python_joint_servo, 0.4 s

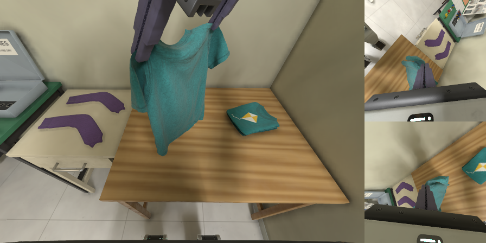R joints 115 29 -81 74 99 -82 -93, 603 -89 440, 45 33 -83, -48 -70 -53, 2. L joints 149 0 -112 83 125 -107 22, 407 76 440, 25 49 -83, 60 59 53, 3. Torso joints 336. Base. Head 0 49. Camera 148 0 543, 66 0 -75, 0 -100 0
right.servo_j([2.008, 0.497, -1.422, 1.293, 1.728, -1.437, -1.615])
right.gripper.move(0.002)
left.servo_j([2.602, 0.000, -1.956, 1.441, 2.184, -1.859, 0.377])
left.gripper.move(0.003)
torso.move(0.336)
base.move(0.000, 0.000, 0.000)
head.move(0.001, 0.851)

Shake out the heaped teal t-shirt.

right.servo_j([2.008, 0.498, -1.421, 1.295, 1.727, -1.436, -1.615])
right.gripper.move(0.000)
left.gripper.move(0.005)
